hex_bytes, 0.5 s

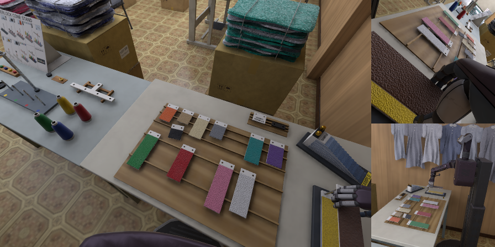R 485 558 86, 0 100 -2, -92 0 40, 54, tips 13 5 104, 18 72 105, 4 72 105, -12 71 102, -23 68 92. Base. Head 15 54. Camera 1437, 0 81 58, 100 0 0

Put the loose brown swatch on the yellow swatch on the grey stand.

7F98048F7800800800851800800800800800800800800800800800800800800800800800800800800
